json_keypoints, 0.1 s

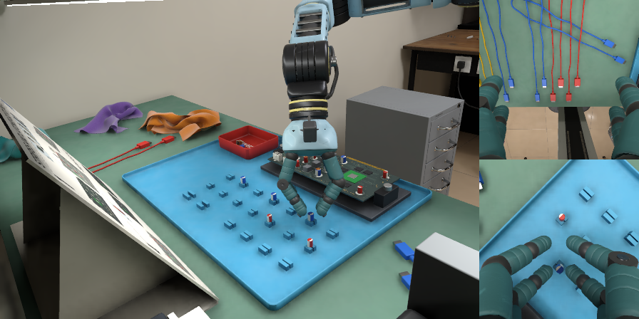R 530 -219 49, 28 31 -91, 73 -69 0, 14, tips 19 -15 131, 19 15 131, -19 15 131, -19 -15 131. L 489 103 267, 0 0 -100, 0 -100 0, 112, tips 19 66 131, 19 -66 131, -19 -66 131, -19 66 131. Base. Camera 890 139 381, -50 -75 -43, -81 58 -9
{"right": {"points": [495.6, -256.0, 158.3, 517.4, -207.4, 49.4, 542.2, -230.8, 49.2], "thumb": [18.6, -15.3, 130.9], "index": [18.6, 15.1, 130.9], "middle": [-18.6, 14.9, 131.2], "ring": [-18.6, -15.1, 131.1]}, "left": {"points": [489.1, 102.7, 386.5, 488.8, 37.0, 266.4, 488.8, 168.7, 266.6], "thumb": [18.6, 66.1, 131.0], "index": [18.6, -66.1, 131.0], "middle": [-18.6, -66.1, 131.0], "ring": [-18.6, 66.1, 131.0]}, "base": [0.0, 0.0, 0.000]}

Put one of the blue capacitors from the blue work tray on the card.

{"right": {"points": [495.9, -255.9, 147.4, 517.7, -207.4, 38.6, 542.5, -230.7, 38.4], "thumb": [18.6, -14.8, 130.8], "index": [18.6, 14.8, 131.0], "middle": [-18.6, 15.2, 131.2], "ring": [-18.6, -14.9, 131.0]}, "left": {"points": [489.3, 102.7, 386.4, 489.1, 36.9, 266.4, 489.1, 168.6, 266.5]}, "base": [-0.1, 0.1, 0.000]}
